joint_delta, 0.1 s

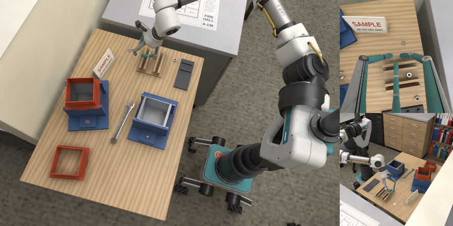R joints 109 56 -110 96 -104 62 -10, 676 -282 74, 43 -4 -90, -53 -82 -21, 25, tips 0 -19 200, 16 9 199, -17 9 199. Torso joints 258. Base. Camera 421 319 987, 2 -37 -93, -95 -31 10

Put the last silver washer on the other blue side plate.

R489491500435496473406501t500501500i500500500m501500500 B500500500
